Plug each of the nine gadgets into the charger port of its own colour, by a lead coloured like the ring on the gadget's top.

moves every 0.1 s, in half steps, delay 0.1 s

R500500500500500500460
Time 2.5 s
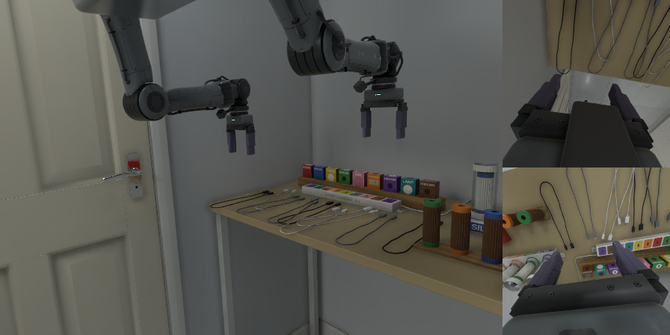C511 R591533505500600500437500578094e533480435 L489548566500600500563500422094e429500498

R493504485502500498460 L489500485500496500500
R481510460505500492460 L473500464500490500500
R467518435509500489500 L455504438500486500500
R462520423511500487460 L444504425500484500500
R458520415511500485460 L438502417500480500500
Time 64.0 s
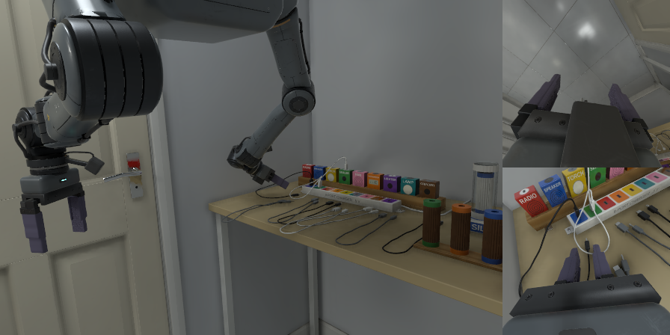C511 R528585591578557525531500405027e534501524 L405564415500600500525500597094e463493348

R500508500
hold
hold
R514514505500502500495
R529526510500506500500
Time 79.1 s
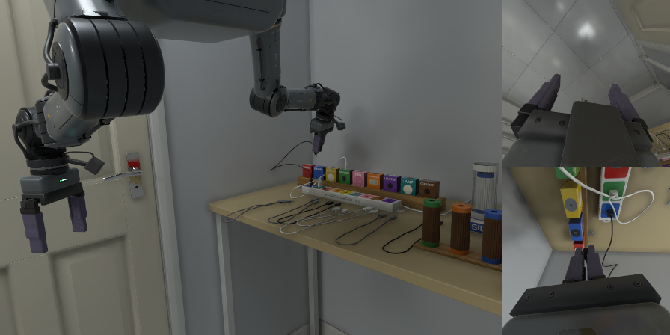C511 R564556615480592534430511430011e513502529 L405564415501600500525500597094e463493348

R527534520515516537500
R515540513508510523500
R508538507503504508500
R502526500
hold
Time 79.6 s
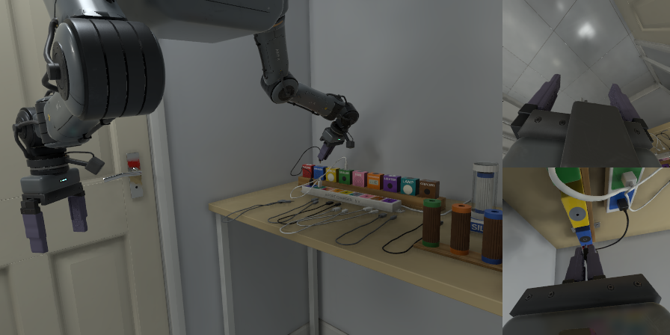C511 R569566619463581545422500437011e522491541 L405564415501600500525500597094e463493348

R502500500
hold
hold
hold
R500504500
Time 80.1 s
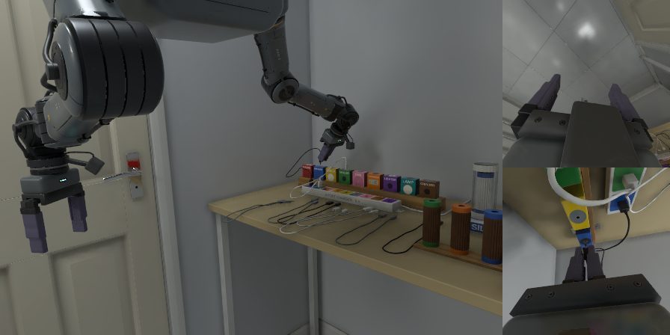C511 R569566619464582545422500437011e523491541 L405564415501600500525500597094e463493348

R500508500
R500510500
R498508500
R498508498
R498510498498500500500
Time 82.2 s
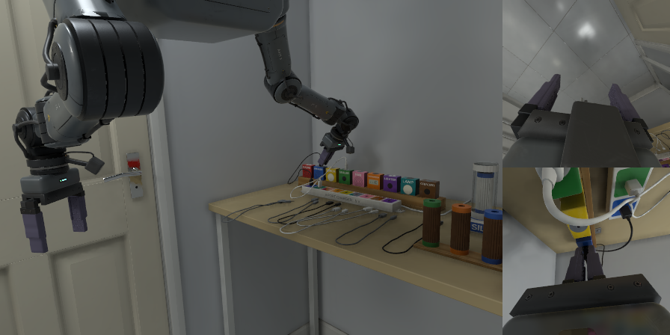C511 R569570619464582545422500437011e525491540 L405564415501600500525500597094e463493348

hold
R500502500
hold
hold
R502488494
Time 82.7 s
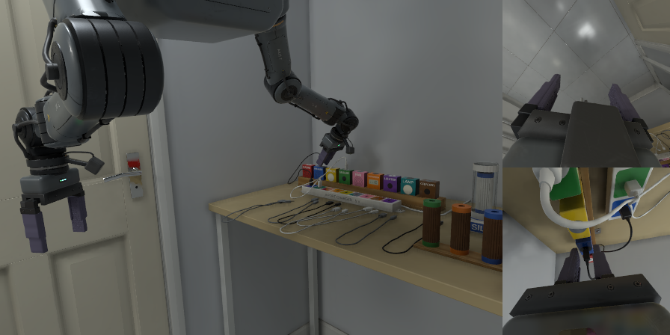C511 R569570618464582545422500437027e525491540 L405564415501600500525500597094e463493348

R509466485
R511450467497494492500
R508442446492484479500
R497452430488476469500
R488468419489472465500
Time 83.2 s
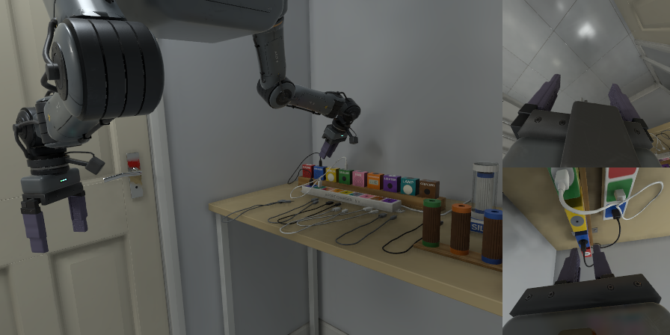C511 R571560611468586540425504433027e518496536 L405564415501600500525500597094e463493348

R482482414489470463500
R481490412489470463500
R481496410489468463500
R481500410491468463500
R483504412493470463500
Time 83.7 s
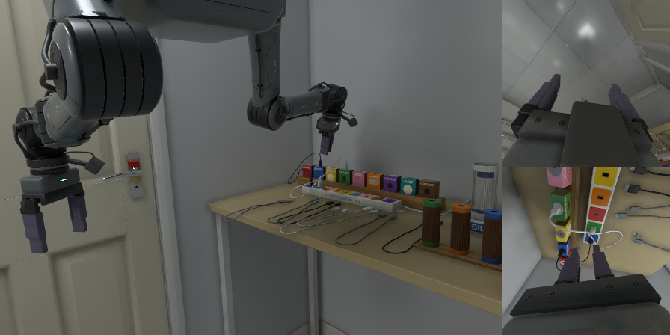C511 R567555588491596525450518415027e511512509 L405564415501600500525500597094e463493348

R482508414493470461500
R484510417493468459500
R486512421495468460500
R487516429495468461500
R487520435497470462500e621452387
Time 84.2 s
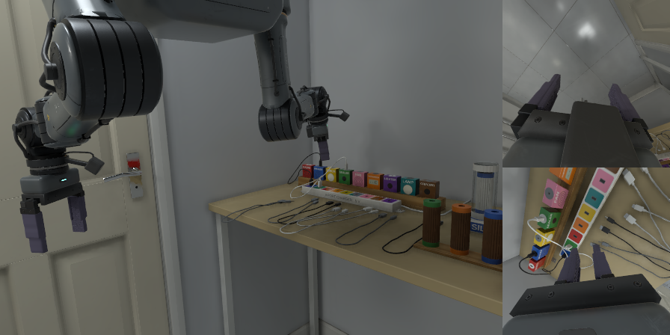C511 R562556565522595521485525404027e519515470 L405564415501600500525500597094e463493348

R488522441497472462500e652432423
R486528447497472464500e678412476
R488532451497474466500e676408538
R488540453494474467500e635430593
R489542455495474465500e574468614
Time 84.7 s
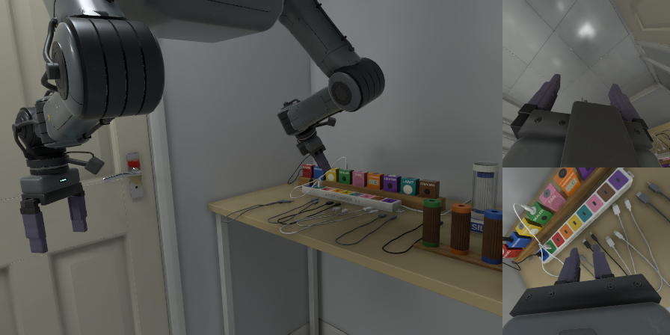C511 R559563549547583528520521404027e562495457 L405564415501600500525500597094e463493348

R497546460497474462500e486526553
R497554464497474460500e424560476
R491566463497474462500e410560449
R492568473499476466500e417546458
R497562486500484478500e432534471
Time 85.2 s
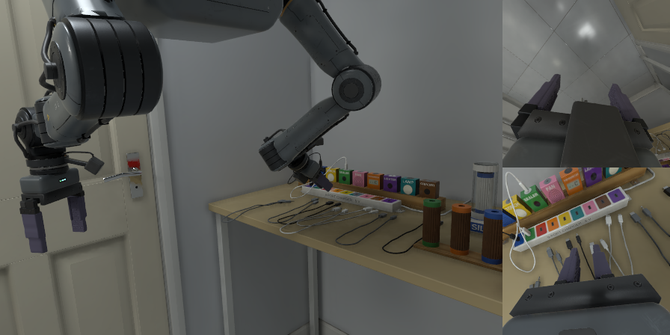C511 R557577538565564540548506413027e559500464 L405564415500600500525500597094e463493348

R498552494499494490500e448522478
R502534498e469512488
Re488504495
R500502500
R500500500500500502500
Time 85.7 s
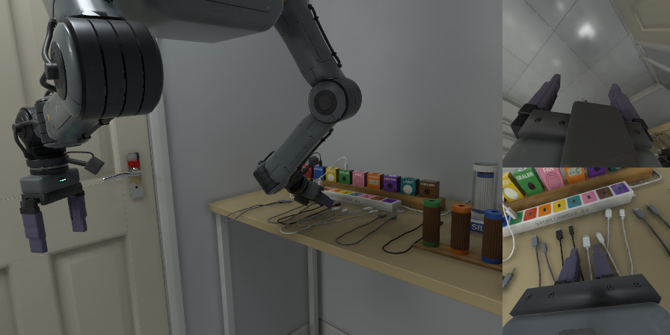C511 R557588536569557545555500416027e547505459 L405564415501600500525500597094e463493348

hold
hold
R509502509
R527506518
R538510523
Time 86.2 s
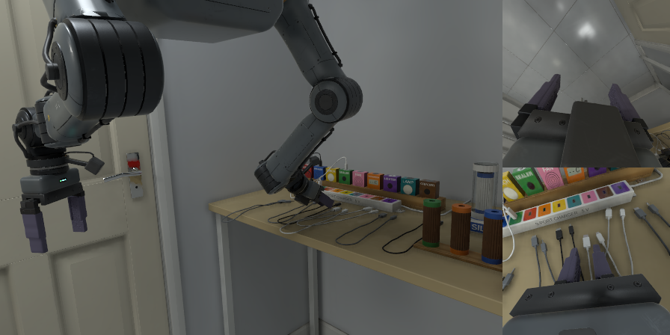C511 R558589536568558545555500416027e548505459 L405564415501600500525500597094e463493348

R535516521
R521518514
R511518509
R506514504
hold
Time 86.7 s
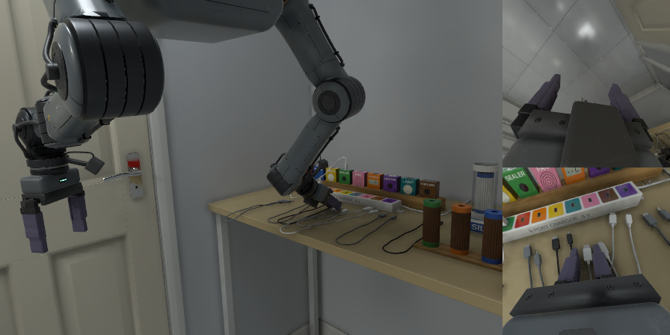C511 R565593541568558545555500416027e550505463 L405564415501600500525500597094e463493348

hold
R500500498500502500473
hold
R500500500500500500500
hold
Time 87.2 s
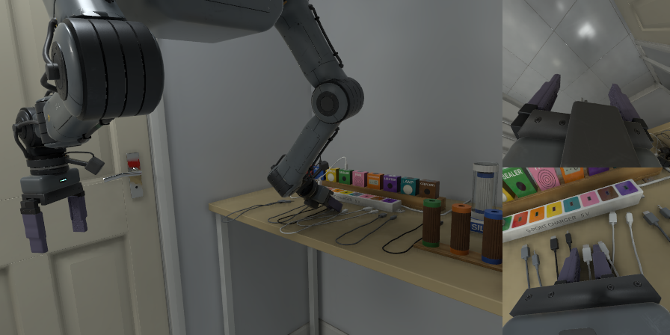C511 R565593541569558544554500416027e549505463 L405564415501600500525500597094e463493348

hold
hold
hold
R488488493
R471470484
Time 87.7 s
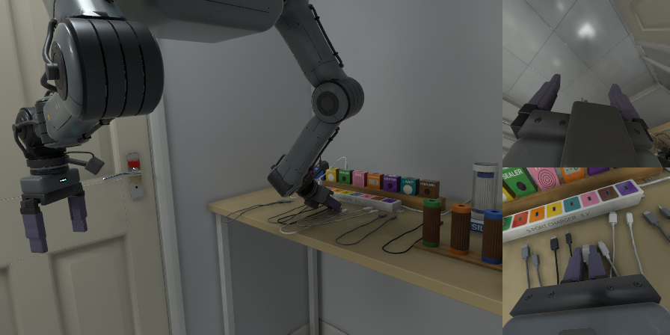C511 R565593541569558544554500416015e549505463 L405564415501600500525500597094e463493348

R463448483501508510500
R466428493502520524500
R481422513503528536500e499486460
R494428528505532540500e495492465
R505438537505532542500e497494482
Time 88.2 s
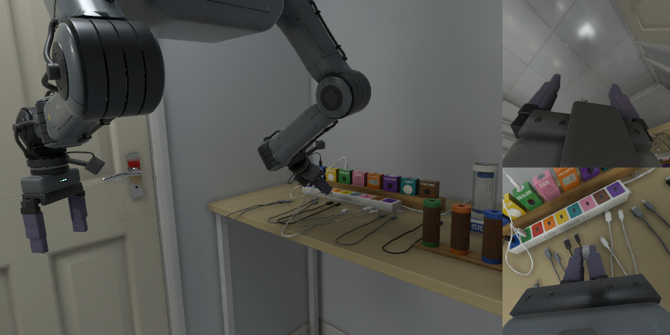C511 R558576540561571535539511409015e550502456 L405564415501600500525500597094e463493348

R510450549507532543500e483504487
R514460553507534543500e433526485
R514470553507532543500
R514480551509532543500
R516488551509532541500e352552573
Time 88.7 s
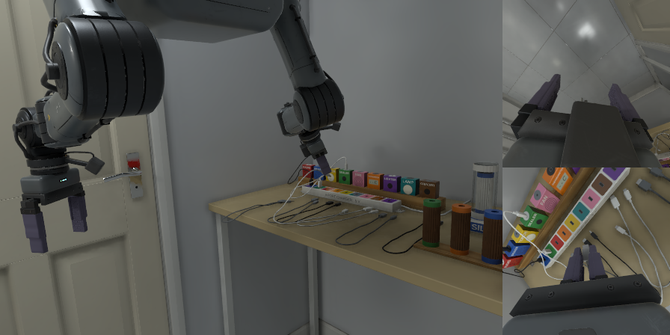C511 R561565554537590524501525403015e536507453 L405564415500600500525500597094e463493348

R518494554509532541500
R520496554509532541500
R516502553509532543500
R518506554509532543500
R518508550511532545500
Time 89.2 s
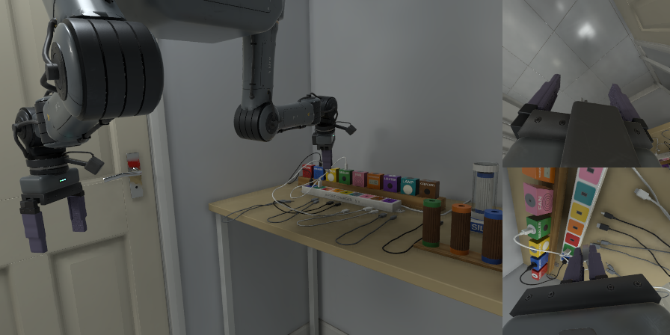C511 R565564568505597525462525411015e502516483 L405564415500600500525500597094e463493348

R514512547511532545500
R513518543511530545500
R513526537511530545500
R512536533511528543500
R508550527507524537500
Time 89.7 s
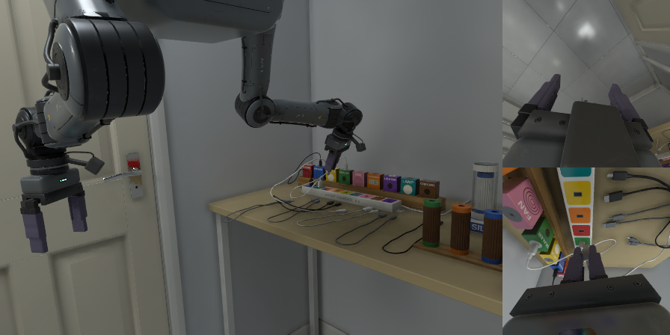C511 R568570580473588538430509429015e502508518 L405564415501600500525500597094e463493348

R506554521506518527500
R505550510503510512500
R502536504
R500518500
hold
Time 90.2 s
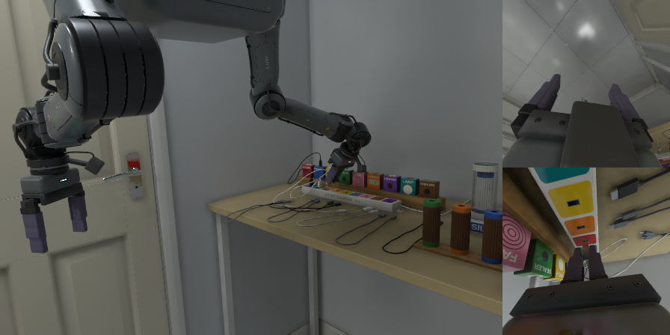C511 R569582584463582545422500437015e512503528 L405564415501600500525500597094e463493348

R502500500500500500500
hold
hold
hold
R500502498
R498506498
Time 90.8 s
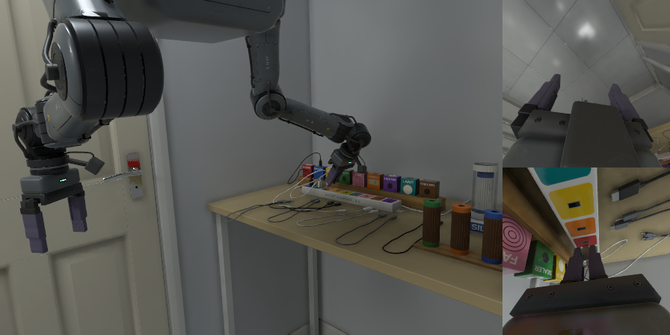C511 R569582584464582545422500437015e512503528 L405564415501600500525500597094e463493348

R498508498
R500508500
R500508500
R500508500
hold
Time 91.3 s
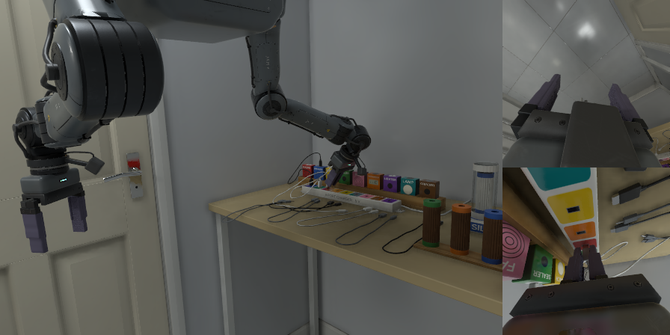C511 R569584584463582545422500437015e513503528 L405564415501600500525500597094e463493348

R498506498
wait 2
R496510496
R492516493496500498500
R490520493
R491524491
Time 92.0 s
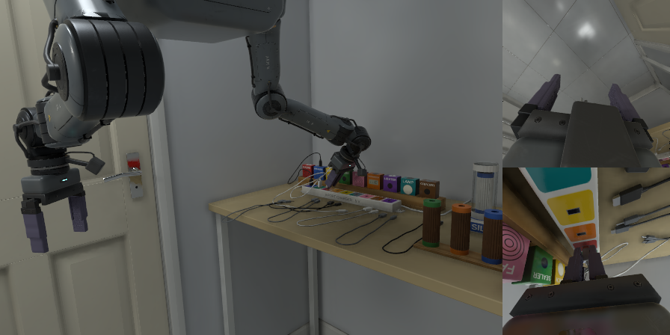C511 R569585584464582545422500437015e513503527 L405564416501600500525500597094e463493348

R491526491
R491526491494500500500
R489524491
R491522491
R494512496496500500500
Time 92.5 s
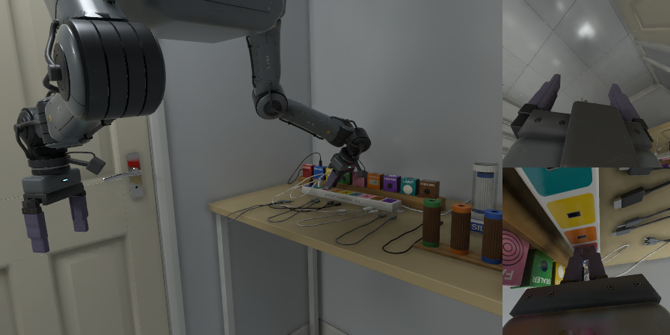C511 R569586584464582545422500437015e513503527 L405564416501600500525500597094e463493348

R498504498498500500500
R498502498
hold
hold
R500500498500500500512
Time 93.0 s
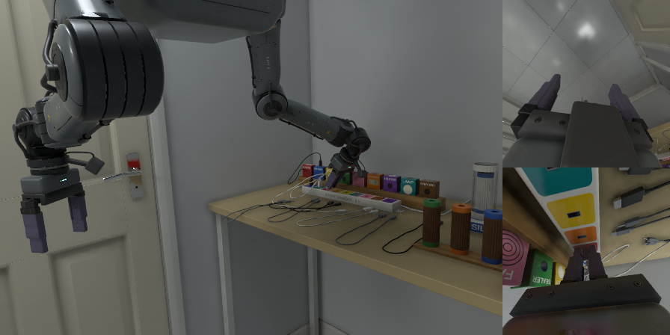C511 R569586584464582545422500437015e513503527 L405564415501600500525500597094e463493348

hold
hold
hold
hold
hold
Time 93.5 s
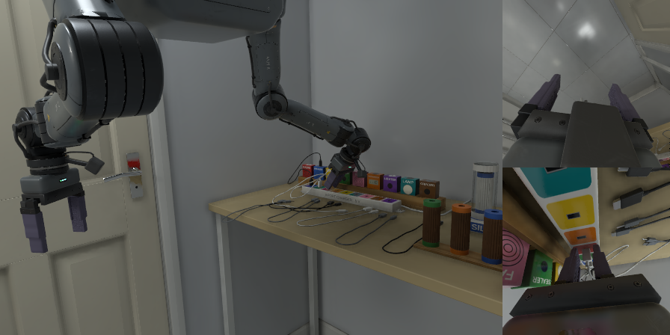C511 R569586584464582545422500438027e513503527 L405564415501600500525500597094e463493348

R502486496
R509460485498498498500
R512444477493494485500
R510442473487486465500
R502448474484478453500
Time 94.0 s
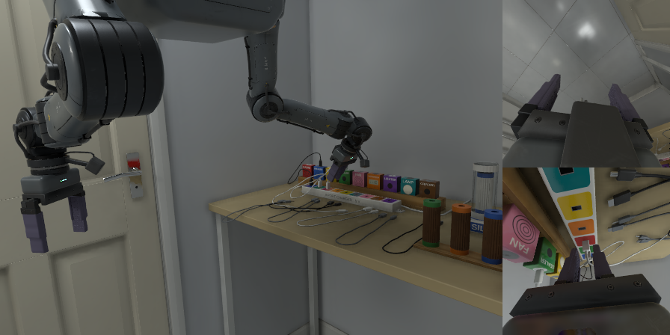C511 R572577580470586541424504435027e509504525 L405564415501600500525500597094e463493348

R496460476482476450500
R494472475480474448500
R492480475480474448500
R488484473480472450500
R488488471480472452500e607504380
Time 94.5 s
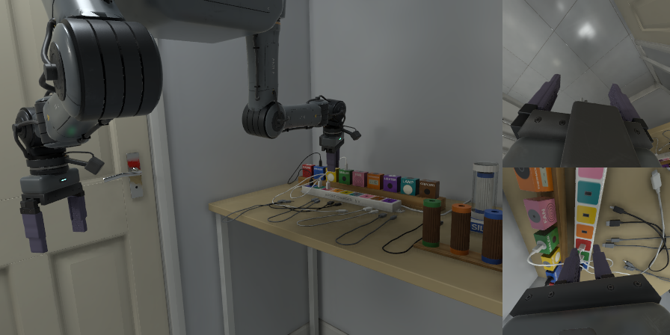C511 R570567573508598521448522417027e507515495 L405564415500600500525500597094e462493348

R486492469480470452500e634484400
R484496467479468454500e658462424
R483502463481466456500e668440457
R483506461481464456500
R481512460483460459500
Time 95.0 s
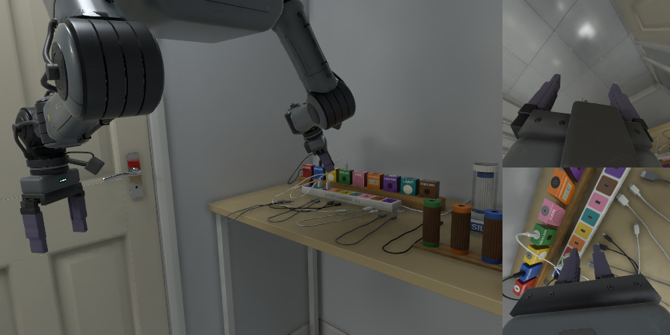C511 R566566564546588511486520403027e547508471 L405564415501600500525500597094e463493348

R481518460485458461500
R481526462487458463500
R483536467491458463500
R488546473494460467500e520444630
R494556479498464472500e488474609
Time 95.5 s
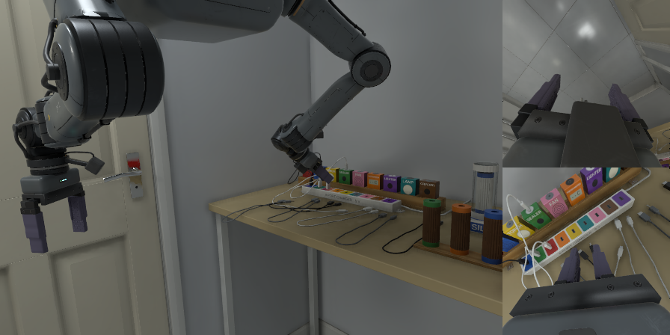C511 R562574553569568525529506405027e577484494 L405564415501600500525500597094e463493348

R495562488500470476500e465500588
R498558496499482486500e467518544
R502548500498494496500
R502528498
hold
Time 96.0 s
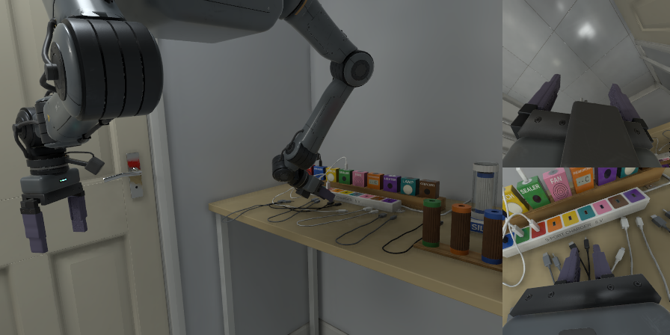C511 R562588550573557538546500411027e571484513 L405564415501600500525500597094e463493348

hold
hold
R519504510500498500490
R537508519
R541514519
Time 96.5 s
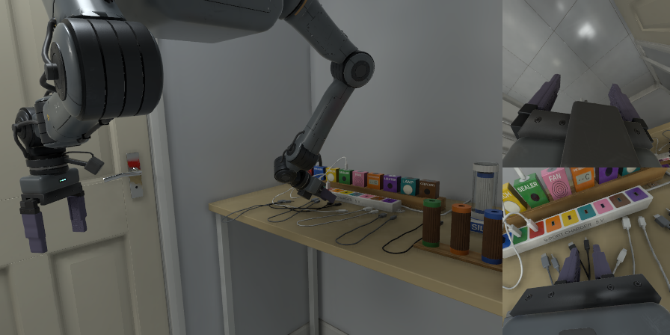C511 R564589552572557539547500412027e571484512 L405564415500600500525500597094e463493348

R529518516
R517518509
R510516507
R504510502
hold
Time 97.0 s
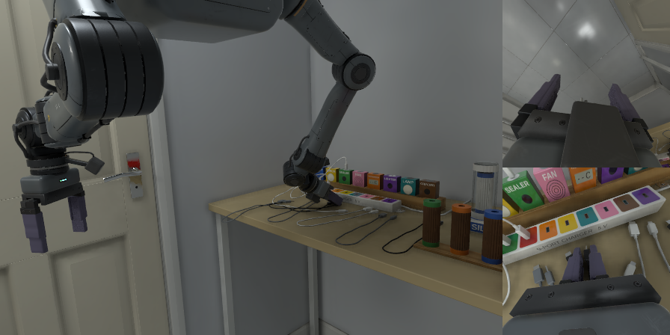C511 R571593555572557539547500412017e571486509 L405564415501600500525500597094e463493348

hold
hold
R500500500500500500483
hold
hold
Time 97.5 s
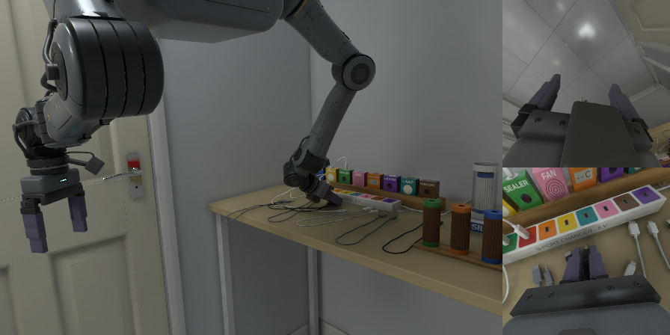C511 R570593555572557539547500412017e571486509 L405564415501600500525500597094e463493348

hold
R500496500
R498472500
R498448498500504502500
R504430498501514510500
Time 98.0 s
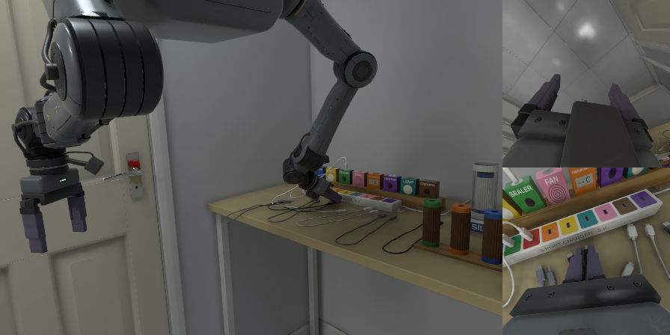C511 R570589555572558538547500412011e572484509 L405564415501600500525500597094e463493348

R508420501501524516500e546472427
R514416503502532520500e530496392
R519416508506538525500
R527420512510542527500
R537426515512544529500
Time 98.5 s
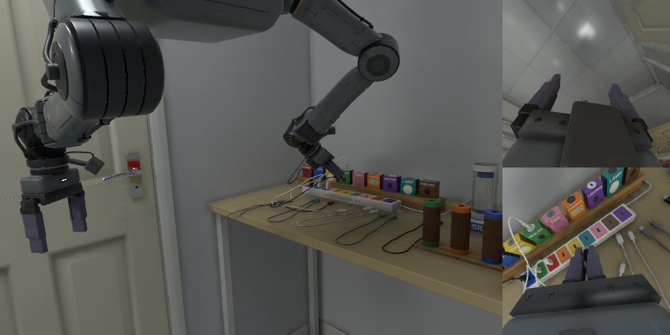C511 R573567556568571521520509402011e581480487 L405564415501600500525500597094e463493348

R541440513514544531500
R541454513516542531500
R543466515517540533500
R547476516519538534500
R547488514521536538500
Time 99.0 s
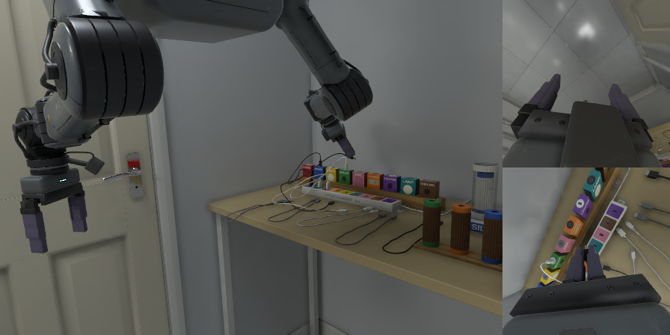C511 R585553560548587509476522405011e555502465 L405564415500600500525500597094e463493348

R547494516523532540500
R543502515523528542500
R543506517523526542500
R541512517525522544500
R539516515524518548500
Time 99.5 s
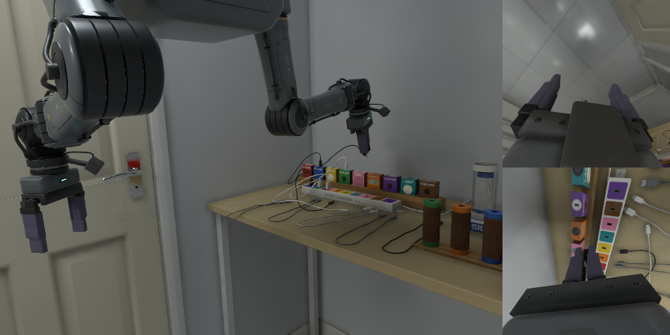C511 R598552564515597519442525422011e523515491 L405564415500600500525500597094e463493348

R533522515522516550500
R531524514520514550500
R529530512520512550500
R527536510518512550500
R519540511513508537500
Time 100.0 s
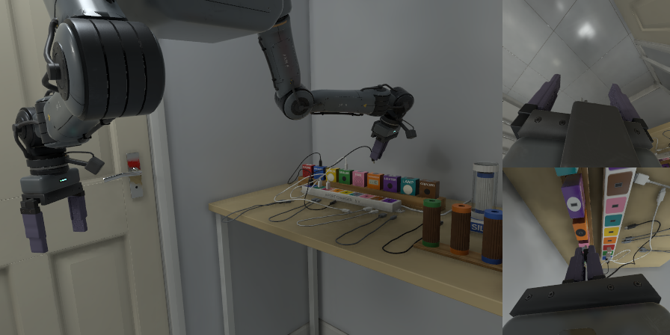C511 R607559567474588540424507435011e531504521 L405564415501600500525500597094e463493348

R513540509507504519500
R506532504
hold
hold
R500500500
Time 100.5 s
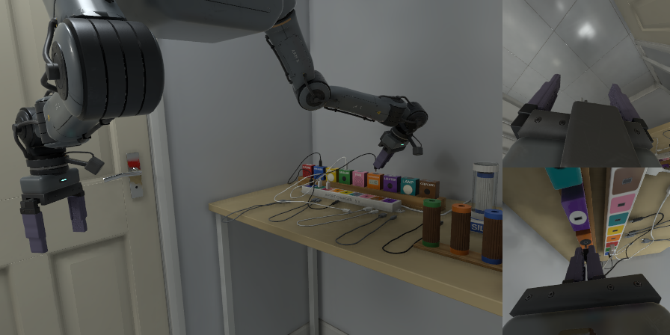C511 R609566569464582545422500437011e544497524 L405564415501600500525500597094e463493348

hold
hold
hold
hold
hold
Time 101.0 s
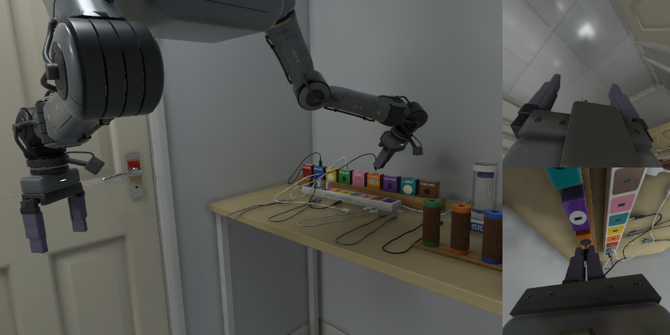C511 R609567569464582545422500437011e544498524 L405564415501600500525500597094e463493348

hold
hold
hold
hold
hold
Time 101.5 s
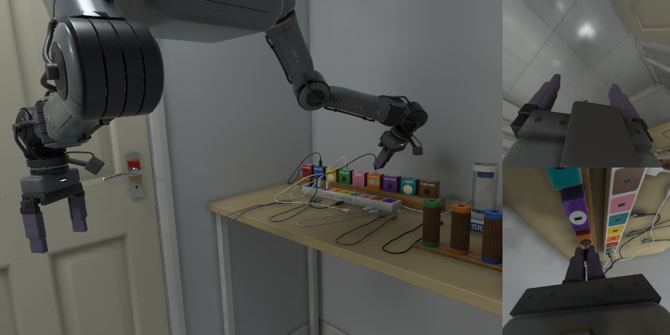C511 R609567569464582545422500437011e544498524 L405564415501600500525500597094e463493348

hold
hold
hold
hold
hold
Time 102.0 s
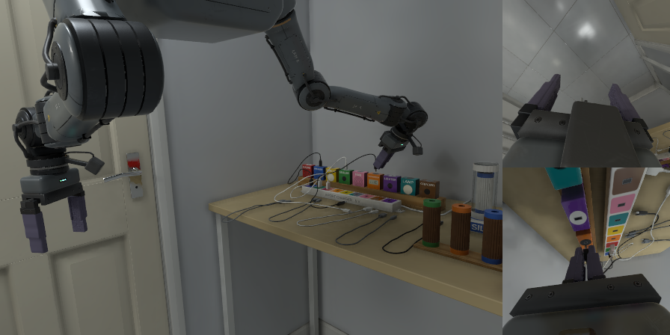C511 R609567569464582545422500437011e544498524 L405564415501600500525500597094e463493348

hold
hold
hold
hold
R500504500
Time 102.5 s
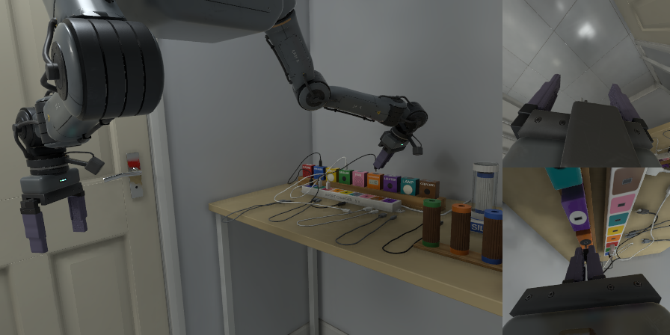C511 R609567569464582545422500437011e544498524 L405564415501600500525500597094e463493348

R500508498
R500508498
R498508500
R498508500
R498510498
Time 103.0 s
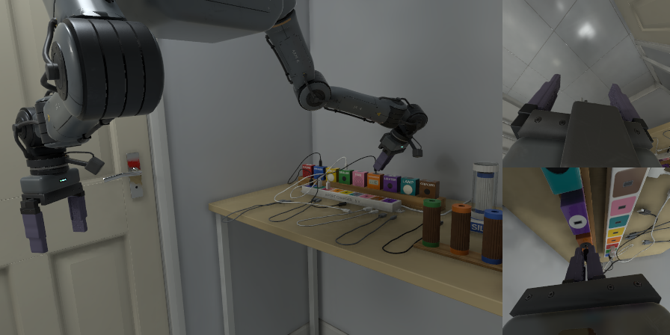C511 R609568569464582545422500437011e544498523 L405564415501600500525500597094e463493348

R494514498498500500500
R490518495
R490522495496500500500
R488528493
R486530493
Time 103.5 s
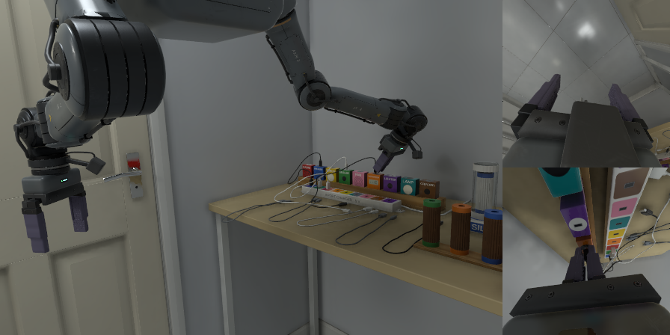C511 R609570569464582545422500437011e544498523 L406564416501600500525500597094e463493348

R486528493
R486526493
hold
R492514495
R498504498496498500500
